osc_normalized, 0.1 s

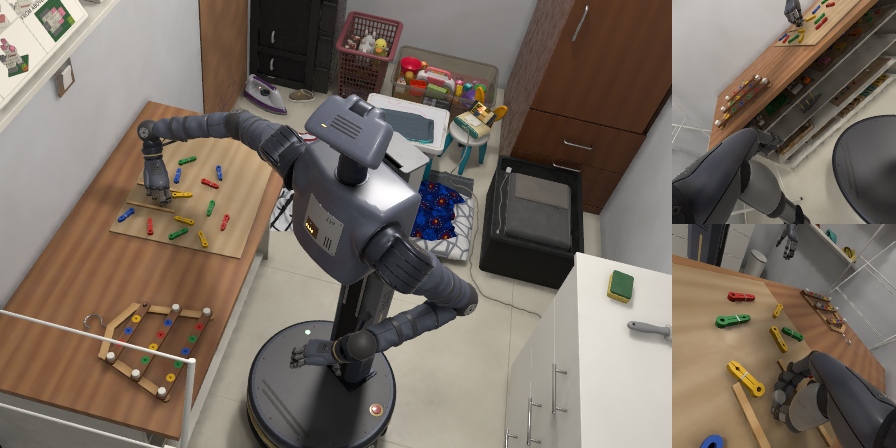R 221 -637 23, 1 0 -100, 36 93 0, 14, tips 15 31 124, 24 61 125, 6 59 125, -10 40 66, -22 39 59. L 199 138 35, 0 0 -100, -50 86 0, 96, tips 15 12 123, 21 -106 124, 4 -106 125, -13 -107 122, -28 -104 102. Base. Camera 870 747 1622, -49 -46 -74, -77 63 11

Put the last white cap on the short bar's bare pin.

[0.000, 0.000, 0.000, 0.000, 0.000, 0.000, 1.00, -0.001, 0.010, -0.001, -0.003, -0.011, -0.001, 0.000, 0.000, 0.000, 0.000, 0.000, 0.000, 0.000, 0.007, -0.001, 0.000, 0.000, 0.000, 0.000, 0.000, 0.000, -1.00, 0.000, 0.000, 0.000, 0.000, 0.000, 0.000, 0.000, 0.000, 0.000, 0.000, 0.000, 0.000, 0.000, 0.000, 0.000, 0.000, 0.000, 0.000]
